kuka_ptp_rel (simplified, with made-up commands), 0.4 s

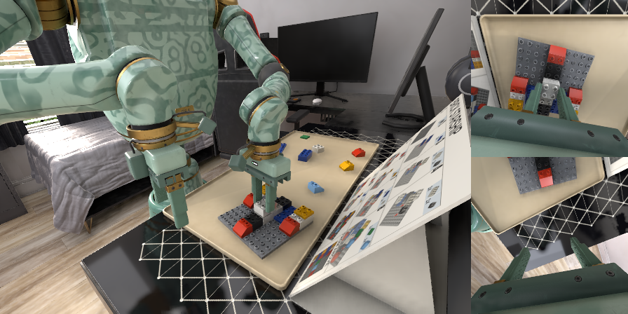R joints 55 44 -71 110 96 -110 13, 401 -199 136, -1 0 -100, 99 -10 -1, 80. L joints 49 5 -68 72 77 -106 -3, 442 -2 57, 0 -2 -100, -99 10 0, 30. Torso joints 388. Base. Camera 730 -321 372, -69 59 -42, 67 74 -7

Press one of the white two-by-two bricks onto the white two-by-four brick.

R: PTP_REL {A1 -0.01, A2 -0.03, A3 0.04, A4 -0.16, A5 0.01, A6 0.05, A7 -0.16}
L: PTP_REL {A1 -0.43, A2 -0.45, A3 -0.29, A4 -1.36, A5 -1.51, A6 1.78, A7 -1.23}
L: GRIP(20.5)
